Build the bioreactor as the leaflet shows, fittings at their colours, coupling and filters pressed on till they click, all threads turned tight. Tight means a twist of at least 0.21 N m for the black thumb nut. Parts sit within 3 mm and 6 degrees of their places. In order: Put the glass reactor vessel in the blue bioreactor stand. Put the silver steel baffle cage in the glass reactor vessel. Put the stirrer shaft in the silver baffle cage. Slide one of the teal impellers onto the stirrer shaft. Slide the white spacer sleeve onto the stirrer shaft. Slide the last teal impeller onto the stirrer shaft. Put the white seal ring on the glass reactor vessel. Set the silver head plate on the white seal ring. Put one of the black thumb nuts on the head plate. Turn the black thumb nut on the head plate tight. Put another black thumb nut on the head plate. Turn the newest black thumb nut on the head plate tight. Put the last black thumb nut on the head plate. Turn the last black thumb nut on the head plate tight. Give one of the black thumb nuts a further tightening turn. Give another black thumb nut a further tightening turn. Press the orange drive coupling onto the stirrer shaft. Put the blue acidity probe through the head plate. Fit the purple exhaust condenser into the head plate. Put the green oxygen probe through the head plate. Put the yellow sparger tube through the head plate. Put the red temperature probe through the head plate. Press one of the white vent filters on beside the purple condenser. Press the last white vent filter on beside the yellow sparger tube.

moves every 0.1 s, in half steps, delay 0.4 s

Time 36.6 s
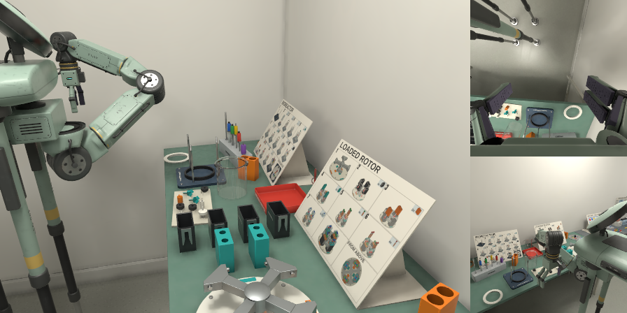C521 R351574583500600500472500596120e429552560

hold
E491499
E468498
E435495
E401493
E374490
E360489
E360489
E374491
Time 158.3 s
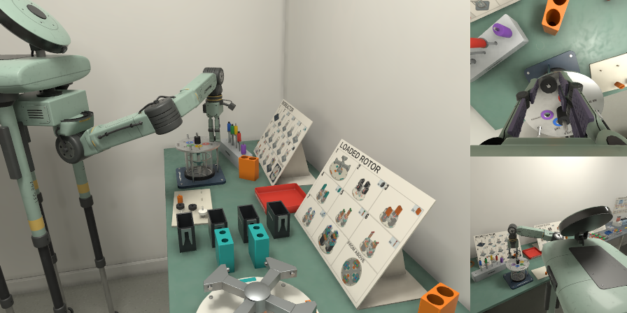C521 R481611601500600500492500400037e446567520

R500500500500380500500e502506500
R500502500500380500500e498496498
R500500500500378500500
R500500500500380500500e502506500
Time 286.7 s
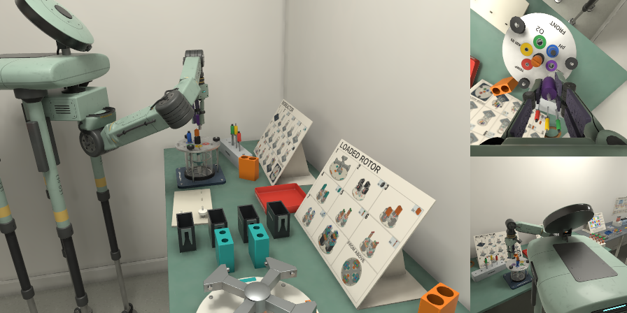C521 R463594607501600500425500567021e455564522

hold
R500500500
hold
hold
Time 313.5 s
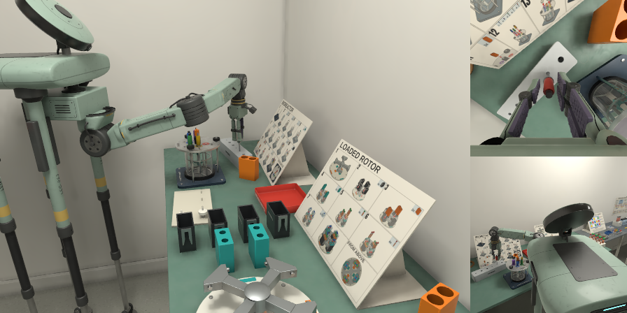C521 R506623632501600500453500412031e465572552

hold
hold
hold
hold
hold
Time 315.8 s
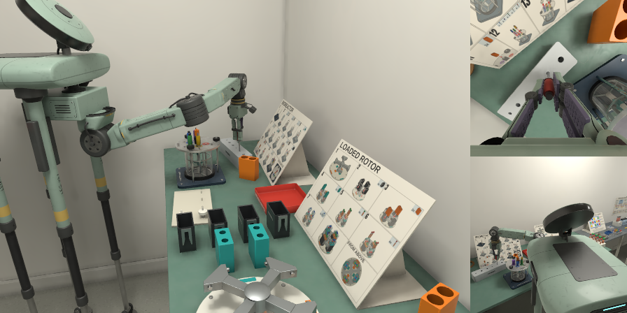C521 R506620632501600500453501412016e465572552

R463420461500474500500
R445428437500460500500
R431434425500450502500e479480422
R427438421498448502500e477488422
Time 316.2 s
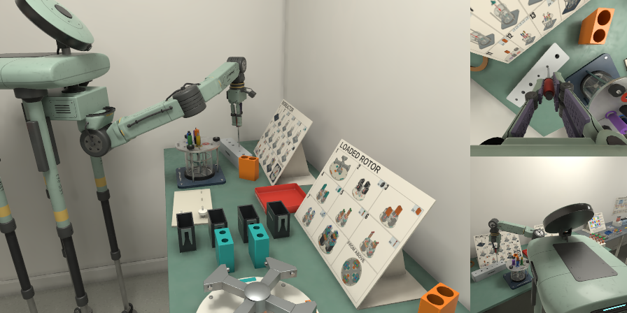C521 R505602631500600500456500410016e462564554

R425442419498446502500
R425446419498444502500
R423466417498442502500
R427488419498446502500e471510420
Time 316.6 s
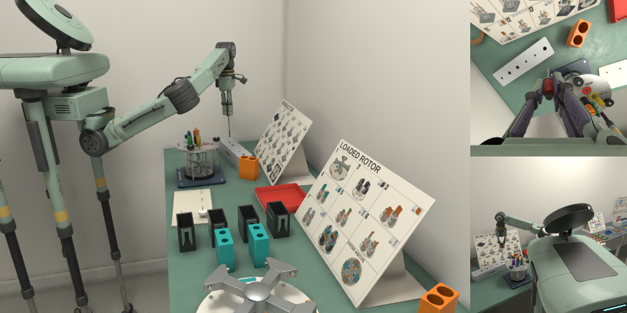C521 R493587619501600501483501401016e458557543

R441502435500456504500e467502430
R459504455500470504500e475500454
R478504478498484502500
hold
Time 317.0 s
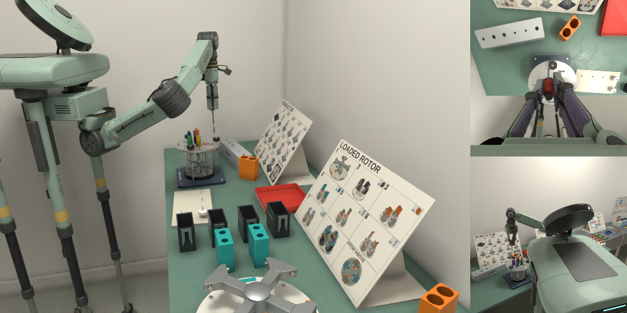C521 R477578602502600501523500403016e452556526

hold
R500500500
hold
hold
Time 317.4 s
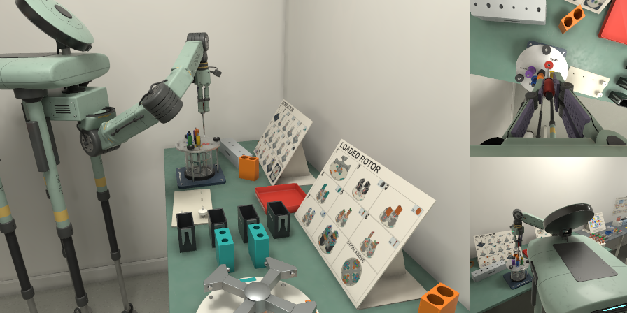C521 R470578594500600500541500409016e447556515

hold
R504516500
R506530502
R506534502
R504528502
R500522500
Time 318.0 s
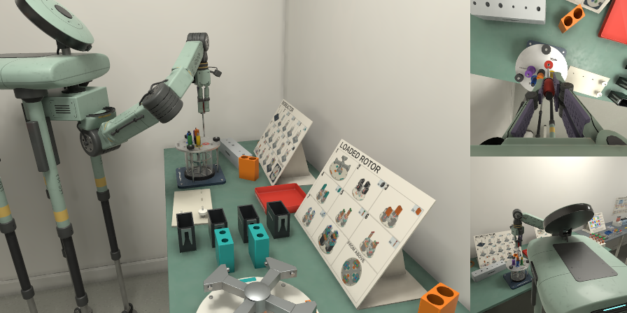C521 R470579594500600500541500409016e447556515

R500516500
R500514500
R500512500
R500508500
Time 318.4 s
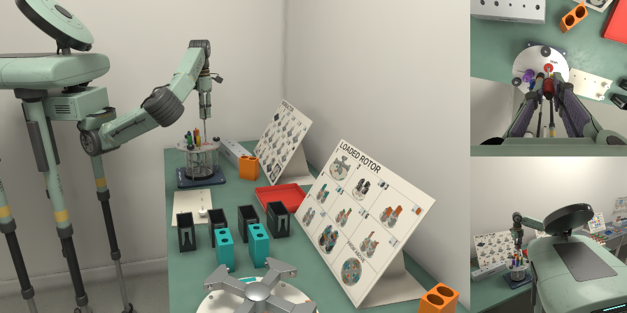C521 R471585594500600500541500409016e448559514

hold
hold
hold
R500518500
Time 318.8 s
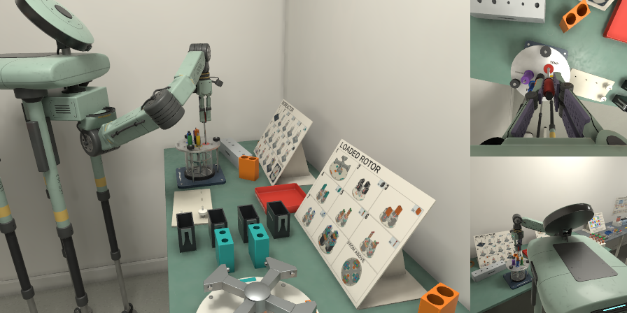C521 R471588594500600500541500409016e448561513

R500540500
R502558500
R500564502e498516486
R500566502500500502500e492502488
R500564500e494506488
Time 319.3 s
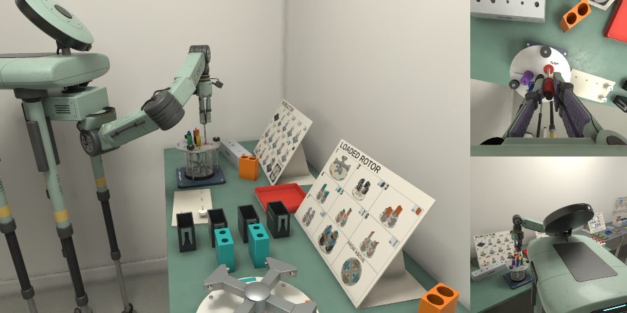C521 R471591594500600500541500409016e448562513

R500554500500500500500
R500540500
R500522500
hold
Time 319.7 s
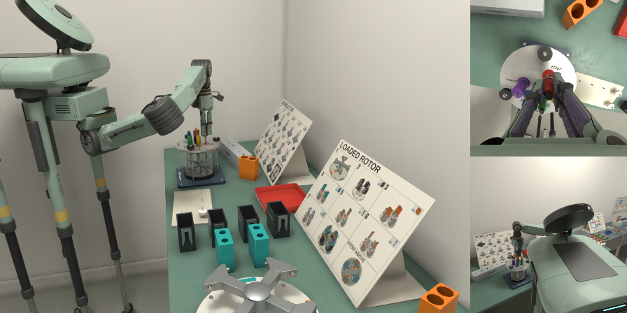C521 R471604594499600499541500409016e448565510

hold
R500502500500500500510
R500502500500500500508
hold
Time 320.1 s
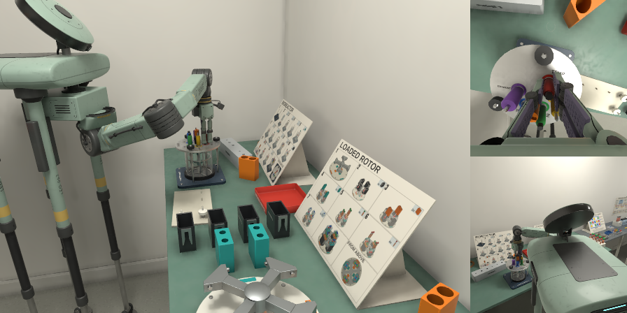C521 R471611594500600500541500409016e448567509

hold
hold
hold
R500472500
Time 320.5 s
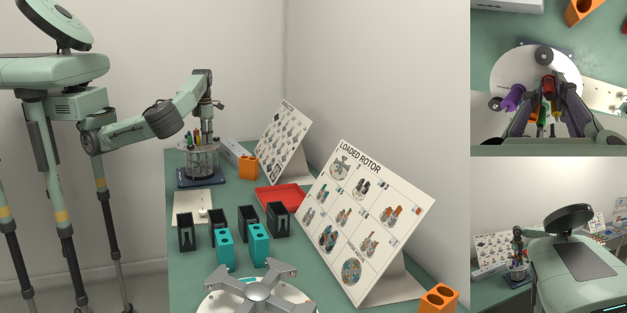C521 R471611594500600499541500409024e448568509

R500444500
R500422500
R500416496498498500516
R500430480
R501458456500496500500
R503498422500494500500
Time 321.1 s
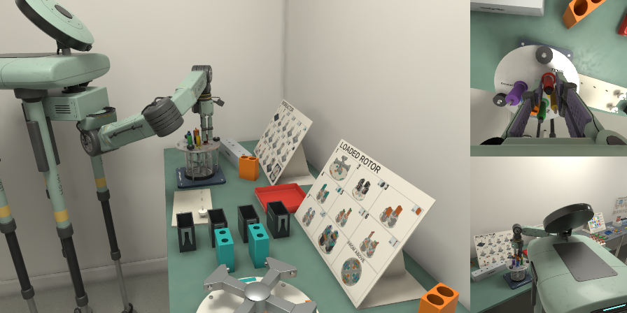C521 R471606594500600500541500409024e448565509

R503532396500494500500e449534417
R502552386500492502500e429532409
R502558382500492500500e411518413
R502558382500492500500e411524423
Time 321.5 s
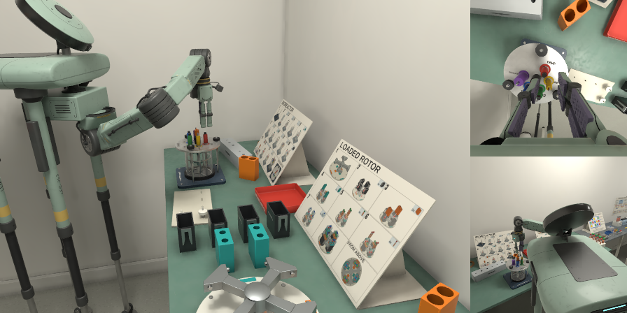C521 R471592590500600499542499409038e444559509

R502558382500492500500e409524431
R502562380498492500500e411526441
R502560382498492500500e415528449
R502560382500492500500e413518459
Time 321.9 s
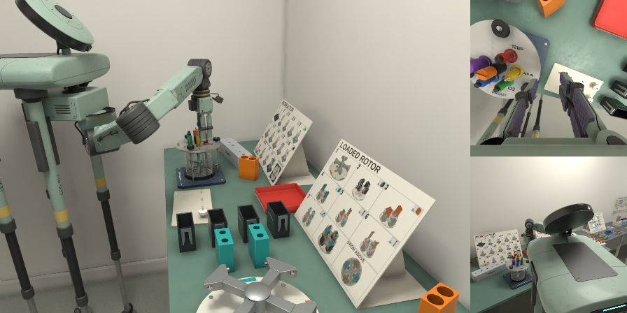C521 R471601567500600500547500412040e430565491

R504560382500492500500e418524465
R502558386498492500500e432536471
R502558390498492500500e442546475
R501544414498494500500e458536483
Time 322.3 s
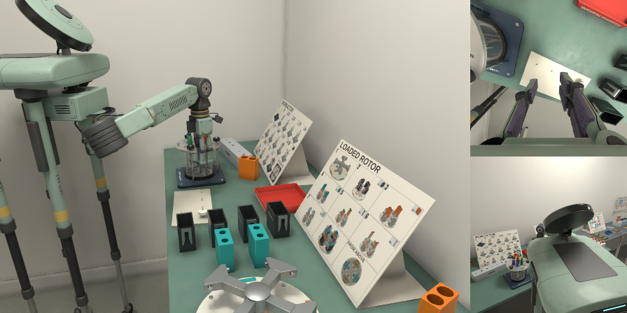C521 R472614542500600500552500415040e411572478

R501530442500496500500e474522492
R502514470
R502504490498498498500
hold
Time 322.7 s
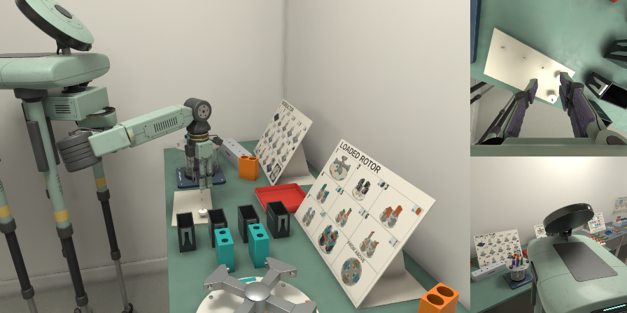C521 R472626518500600500557500418040e396579471

hold
hold
hold
hold
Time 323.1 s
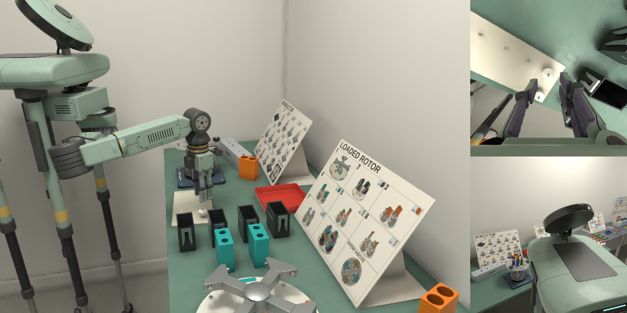C521 R472630509500600500559500419040e392582470

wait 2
R500518502
R498538502
R498554500502500502500
R500560500
R500554500
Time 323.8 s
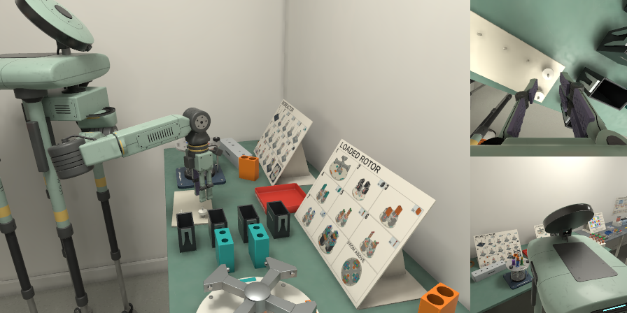C521 R472630510500600499559499419040e392582470

R500538500
R500520500
hold
R500500500
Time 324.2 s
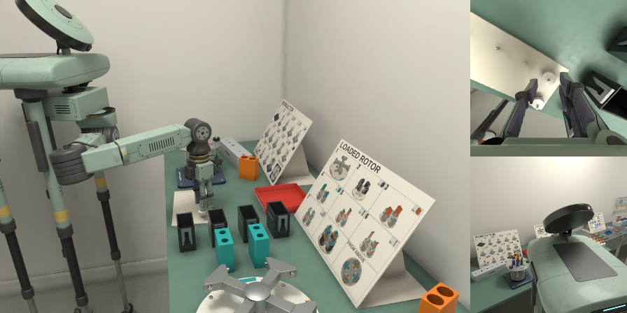C521 R472640510499600500559501419040e392587469

R500498500500500500480
hold
hold
hold
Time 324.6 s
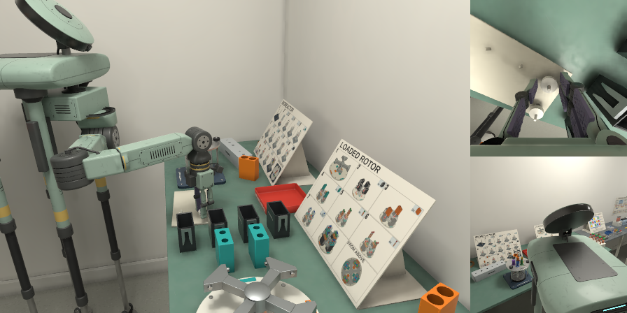C521 R472646510500600500559500419040e392589469

hold
hold
hold
hold
hold
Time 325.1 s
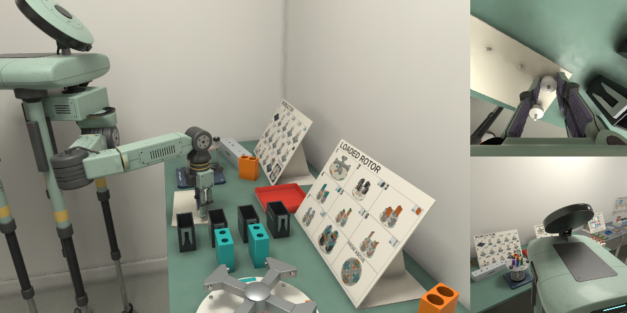C521 R472645510499600500559501419029e392589469

hold
hold
hold
R500474500
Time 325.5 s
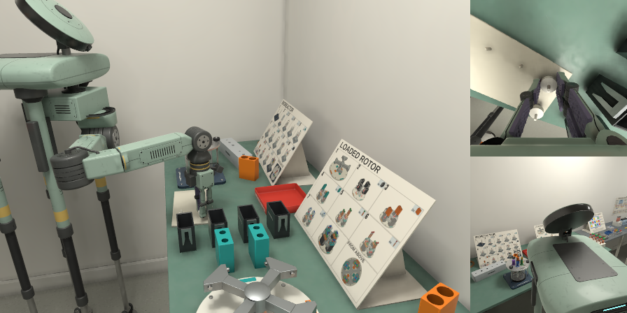C521 R472645510499600500559501419028e392589469

R498444502
R496422518500496500500
R495416542500490500500
R493418574500480500500
R489426600500472500500
R484436612500470502500
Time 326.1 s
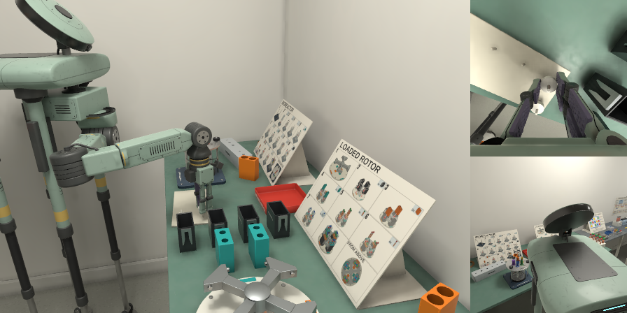C521 R472640510500600500559500419028e392586469

R486438614500470502500
R486436614502468502500
R486436616502468500500
R486436614502470500500
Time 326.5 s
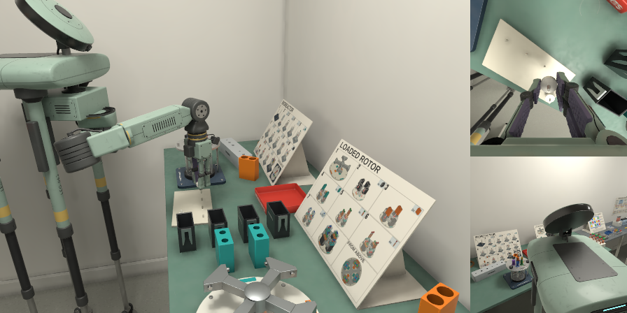C521 R470623524500600500569499428028e398577472

R486436614502470500500
R486438616502470502500
R484440618500468500500
R484448618500468500500
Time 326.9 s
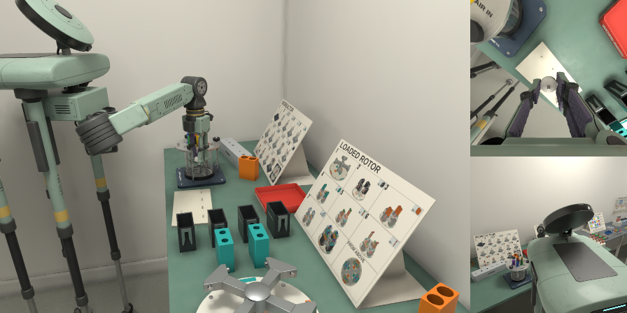C521 R467609548500600499584500445028e412567479

R484456622502468500500
R486470622502468500500e585496593
R486480616502468500500e585510595
R489490596502474500500e561506581
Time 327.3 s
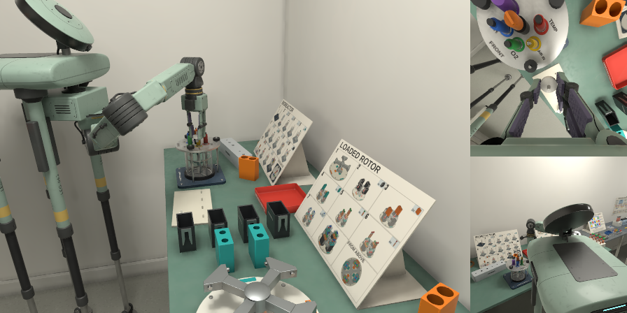C521 R464596572500600499594500465028e427557493

R491494568502482500500
R496498532
R500500510
R502502500500500500500
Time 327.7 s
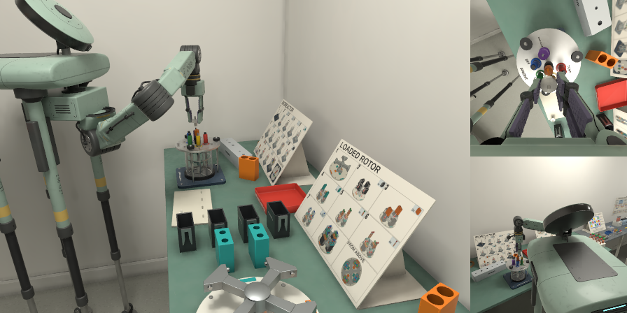C521 R461589597500600499599500488028e443553513

hold
hold
hold
hold
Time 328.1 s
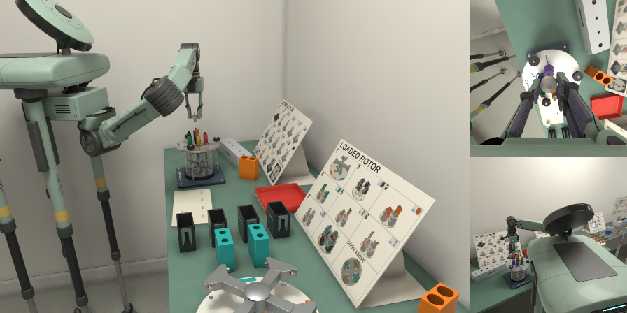C521 R460588606500600500600500496028e448553521

R500512498
R500522498
R500526498
R500524498
R500518498
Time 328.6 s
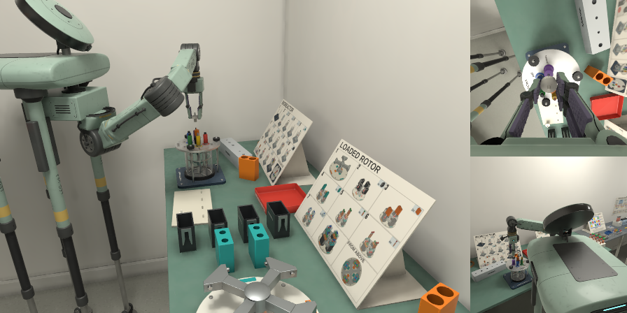C521 R460588606500600500600500496028e448553521

R500514500
R500512500
R500512500
R500508500
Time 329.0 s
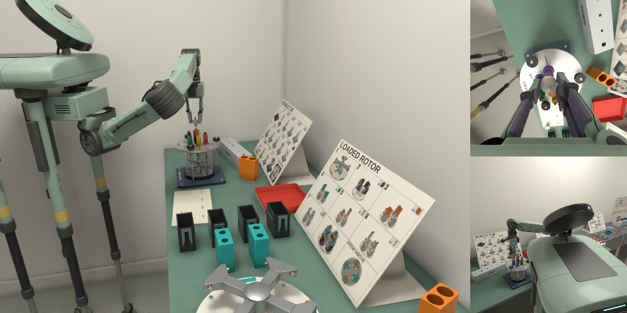C521 R460594606500600500600500496028e448555520

hold
hold
R500506500
R500514500
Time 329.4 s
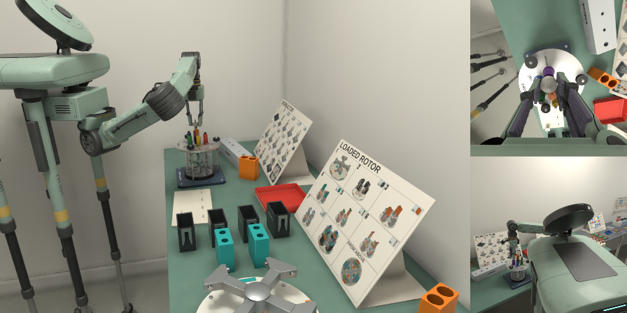C521 R460596606500600500600500496028e449556519

R500518500
R500520500
R500526500
R500532500
hold
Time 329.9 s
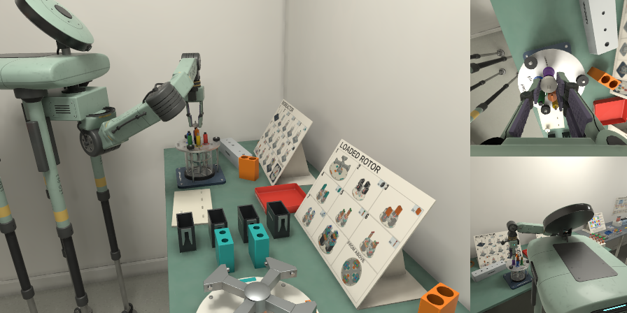C521 R460597606500600500600500496028e449556519

hold
hold
R500522500
R500514500
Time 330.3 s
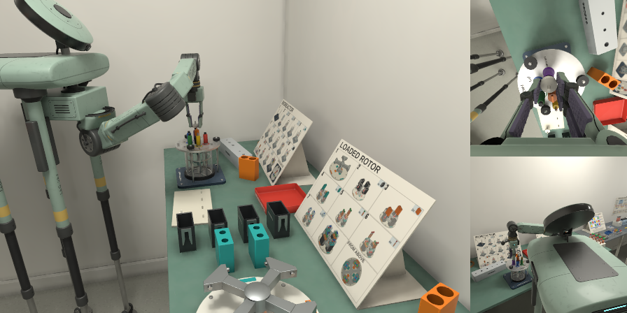C521 R460598606501600500600499496028e449557519

R500506500
R500500500500500500510
R500498500500500500500
hold
R500498500
hold
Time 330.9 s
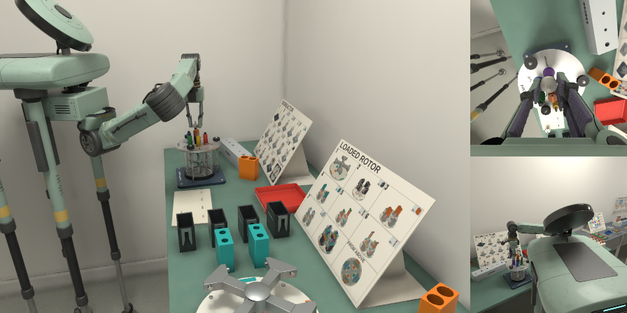C521 R460598606500600500600500496028e449557519

hold
R500474496
R500454490
R498456466500500500503
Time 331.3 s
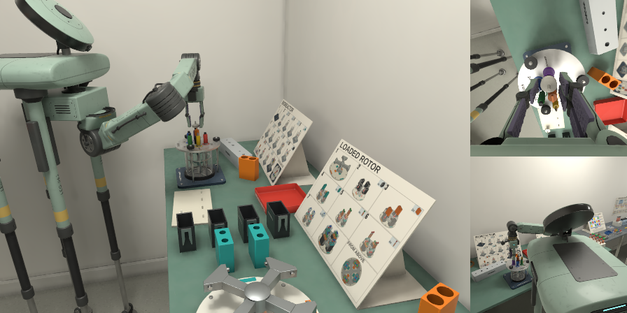C521 R460597606500600500600500496038e449556519

R497480440
R497508408
R496528386
R494542374
R494546378e417540399
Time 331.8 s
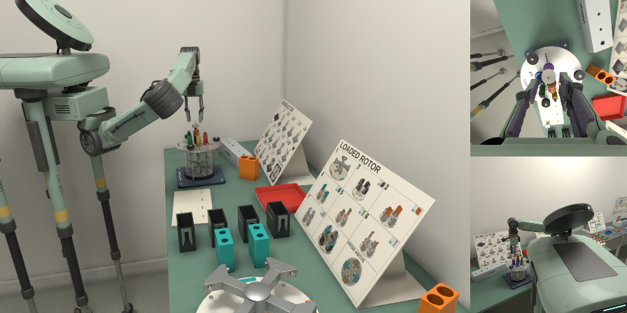C521 R460590603500600500600500496038e447554517

R494552382e399524407
R494556378e387520414
R494556384e383514430
R496556384e383516442
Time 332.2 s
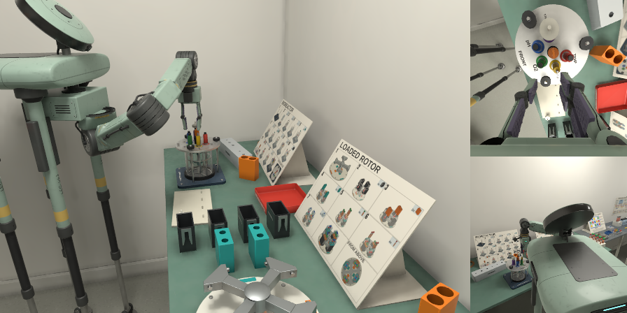C521 R459595581500600500600500496041e437563498

R496554384e381514452
R494556380e391530460
R494556382e394520473
R496556386e404520481
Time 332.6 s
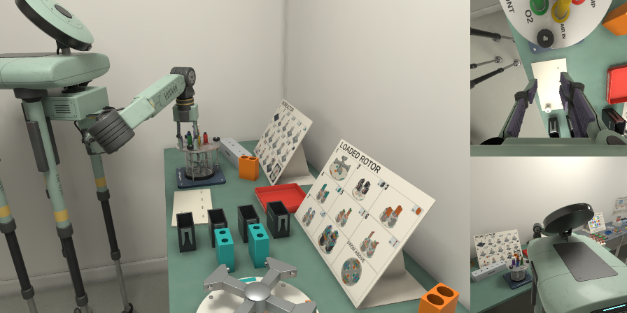C521 R458606556500600500600500496041e414568480

R496554386e416532485
R494552388e428546487
R495542410e452538493
R497528442498498500500e468524496
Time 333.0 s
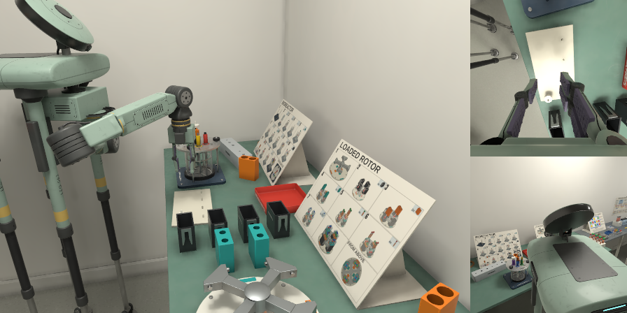C521 R456618531500600501600500496041e390573471

R500514472
hold
hold
hold
